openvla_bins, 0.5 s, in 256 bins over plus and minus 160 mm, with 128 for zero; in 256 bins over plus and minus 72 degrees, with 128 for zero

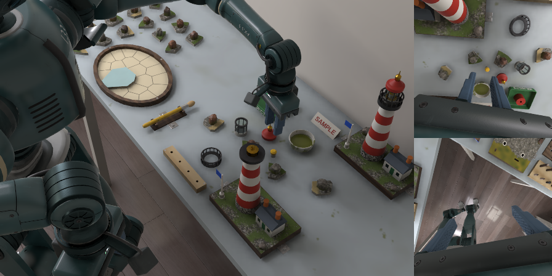R -147 206 729, 1 68 73, -26 71 -65, 110. L 161 -32 1252, 0 68 73, -44 -66 61, 29. Base. Camera 1850, -1 -68 -73

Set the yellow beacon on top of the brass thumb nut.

128 128 128 128 128 128 255 138 157 193 128 107 105 68 128 128 128
